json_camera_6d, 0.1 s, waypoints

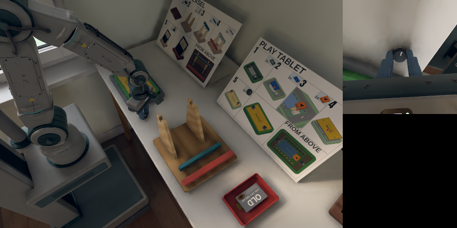R -112 0 872, 1 60 80, -49 70 -52, 24. Camera 1473, -2 -60 -80
{"arm": {"position": [-0.112, 0.000, 0.872], "rotation": [0.871, 0.387, -0.303, -0.491, 0.699, -0.519], "gripper": 0.024}}

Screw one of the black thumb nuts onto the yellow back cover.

{"arm": {"position": [-0.112, -0.001, 0.870], "rotation": [0.869, 0.390, -0.306, -0.495, 0.698, -0.518], "gripper": 0.000}}
